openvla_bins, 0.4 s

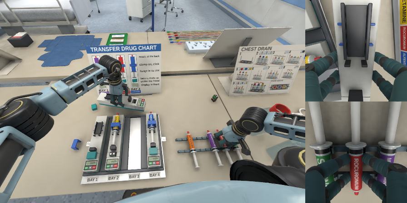R 347 196 584, 0 61 79, -100 5 -4, 14, tips 18 -15 129, 19 15 130, -19 15 130, -19 -15 129. L -171 -10 650, -1 61 80, 18 -78 60, 50, tips 19 33 130, 19 -33 131, -19 -33 131, -19 33 131. Base. Camera 611, 0 -61 -79

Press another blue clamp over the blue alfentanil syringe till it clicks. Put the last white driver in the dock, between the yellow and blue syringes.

128 128 128 128 128 128 1 128 128 128 128 128 128 128 128 128 128 128 128 141 139 91 127 162 175 79 128 128 128 128 128 128 128 128 128 128 128 128 128 128 128
